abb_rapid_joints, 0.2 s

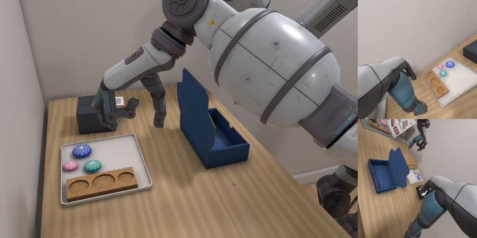R joints 39 18 -9 121 38 -108 -29, 614 -172 1059, 13 -20 -97, 57 81 -9, 86, tips 21 -14 152, 22 129 153, 8 55 93. L joints 48 40 -31 108 26 -91 49, 722 283 998, -1 -1 -100, -96 -29 1, 50, tips 21 -5 153, 23 -97 145, 8 -54 93. Torso joints 543. Base. Camera 601 812 1321, 5 -86 -50, -100 -6 1
T_ROB_R: MoveAbsJ [39.4,17.8,-9.0,121.2,38.4,-107.9,-29.2], vmax, fine, tool0;
T_ROB_R: g_MoveTo 85.5;
T_ROB_R: Set_thumb [21.4,-13.9,151.8];
T_ROB_R: Set_index [21.9,129.4,152.6];
T_ROB_R: Set_middle [8.5,54.7,93.1];
T_ROB_L: MoveAbsJ [47.6,40.2,-31.0,108.1,25.5,-90.7,49.3], vmax, fine, tool0;
T_ROB_L: g_MoveTo 50.3;
T_ROB_L: Set_thumb [21.4,-5.0,153.1];
T_ROB_L: Set_index [22.6,-97.1,144.8];
T_ROB_L: Set_middle [8.4,-54.3,93.2];
Set_torso [542.6];
Set_base [0.0,0.0,0.0];

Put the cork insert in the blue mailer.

T_ROB_R: MoveAbsJ [39.3,17.8,-8.9,121.1,38.4,-107.8,-29.2], vmax, fine, tool0;
T_ROB_R: g_MoveTo 85.4;
T_ROB_R: Set_thumb [21.2,-13.5,151.9];
T_ROB_R: Set_index [21.9,129.6,152.5];
T_ROB_R: Set_middle [8.0,54.4,93.4];
T_ROB_L: MoveAbsJ [47.7,34.7,-34.8,100.3,17.0,-88.2,55.3], vmax, fine, tool0;
T_ROB_L: g_MoveTo 38.6;
T_ROB_L: Set_thumb [21.9,-14.5,149.2];
T_ROB_L: Set_index [25.1,-88.1,135.4];
T_ROB_L: Set_middle [8.4,-54.2,93.1];
